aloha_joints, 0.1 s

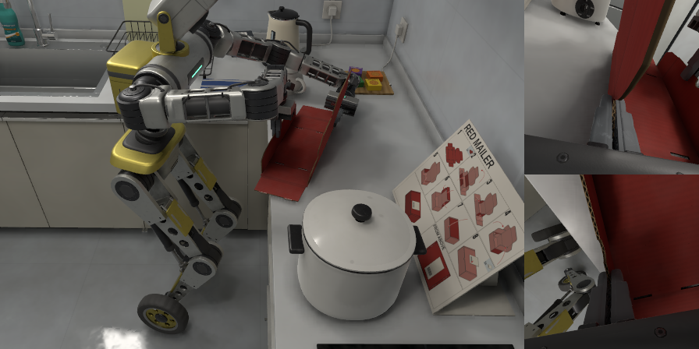R joints 98 -7 -104 94 -86 74 15, 324 116 66, 5 2 -100, 100 -9 4, 2. L joints 59 43 -69 41 -31 96 -103, 495 250 56, -12 -96 -24, -99 9 11, 2. Torso joints 357. Base. Camera 573 -1060 896, -18 74 -64, 97 26 2
[1.022, 0.755, -1.201, 0.719, -0.537, 1.675, -1.798, 0.02, 1.715, -0.124, -1.816, 1.643, -1.493, 1.285, 0.262, 0.02, 0.357, 0.000, 0.000, 0.000]

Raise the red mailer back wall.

[1.022, 0.754, -1.207, 0.720, -0.555, 1.656, -1.809, 0.00, 1.715, -0.124, -1.815, 1.640, -1.492, 1.286, 0.259, 0.39, 0.357, 0.000, 0.000, 0.000]
